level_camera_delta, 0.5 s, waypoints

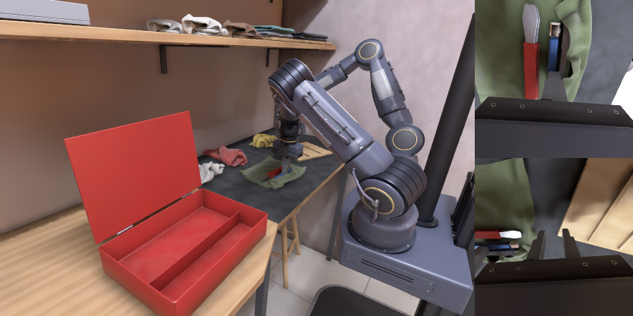R 266 415 1128, 7 100 -6, 61 0 80, 28. L 201 445 965, 0 100 0, 76 0 -65, 0. Base. Camera 471, 1 38 93, 100 -2 0

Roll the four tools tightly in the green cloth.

R500500500 L498498501500499500516 B500500500
